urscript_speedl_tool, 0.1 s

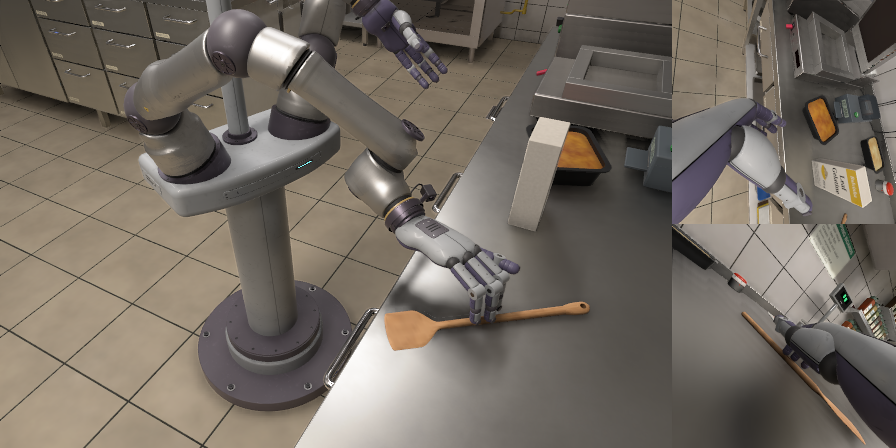R 186 557 491, 28 86 -44, 53 -52 -67, 0, tips 71 105 88, 27 98 126, 5 102 133, -16 97 127. L 172 346 934, 50 39 -78, -46 -64 -61, 106, tips 17 12 136, 28 -115 137, 5 -116 138, -18 -116 134. Camera 549, -1 63 78, 100 2 0

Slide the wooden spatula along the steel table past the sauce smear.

speedl(in_tool([0.158, -0.056, -0.042, 0.00, 0.00, 0.00]), a=5) # right
rq_move(255) # right
set_thumb([0.000, 0.000, 0.000]) # right
set_index([0.000, 0.000, 0.000]) # right
set_middle([0.000, 0.000, 0.000]) # right
set_ring([0.000, 0.000, 0.000]) # right
speedl(in_tool([0.000, 0.000, 0.000, 0.00, 0.00, 0.00]), a=5) # left
rq_move(0) # left
set_thumb([0.000, 0.000, 0.000]) # left
set_index([0.000, 0.000, 0.000]) # left
set_middle([0.000, 0.000, 0.000]) # left
set_ring([0.000, 0.000, 0.000]) # left
